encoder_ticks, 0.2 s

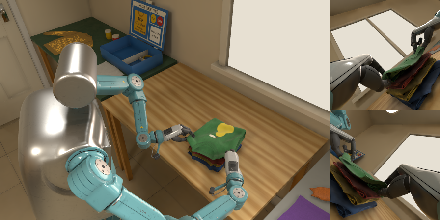R joints 45 28 -34 64 138 -48 -100, 621 -117 87, 39 72 -57, 27 50 82, 0, tips 16 36 126, 17 53 126, 6 45 63. L joints 77 23 -121 110 -38 -95 116, 527 48 83, 81 -12 -57, -57 8 -82, 0, tips 16 -38 123, 16 -55 124, 6 -45 63. Torso joints 240. Base. Camera 157 -759 989, 23 73 -64, 93 -35 -7
2557,2365,1656,2777,3618,1501,910,0,16,36,126,17,53,126,6,45,63,2925,2308,670,3303,1616,965,3370,0,16,-38,123,16,-55,124,6,-45,63,240,0,0,2048

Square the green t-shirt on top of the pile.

2558,2361,1660,2769,3624,1495,914,0,16,52,121,19,39,122,6,45,63,2924,2311,674,3306,1605,961,3378,1,16,-42,122,17,-52,123,6,-45,63,239,0,0,2048
